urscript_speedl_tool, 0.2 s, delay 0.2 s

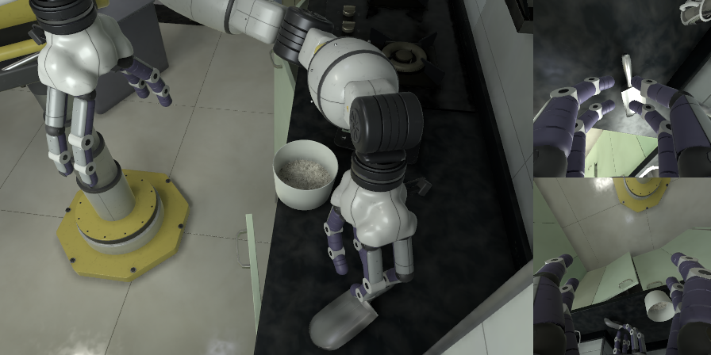R -301 580 560, 0 100 0, 45 0 89, 202, tips 29 -117 235, 29 116 235, -29 116 235, -29 -116 235. L 179 754 335, 4 96 -26, 36 -26 -90, 33, tips 30 30 234, 29 -29 234, -29 -29 234, -29 28 234. Camera 833, -1 80 60, 100 1 0

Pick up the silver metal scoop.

speedl(in_tool([0.000, 0.000, 0.000, 0.00, 0.00, 0.00]), a=5) # right
rq_move(0) # right
set_thumb([0.000, 0.000, 0.000]) # right
set_index([0.000, 0.000, 0.000]) # right
set_middle([0.000, 0.000, 0.000]) # right
set_ring([0.000, 0.000, 0.000]) # right
speedl(in_tool([0.052, 0.024, -0.021, -0.12, 0.13, -0.45]), a=5) # left
rq_move(209) # left
set_thumb([0.000, 0.000, 0.000]) # left
set_index([0.000, 0.000, 0.000]) # left
set_middle([0.000, 0.000, 0.000]) # left
set_ring([0.000, 0.000, 0.000]) # left
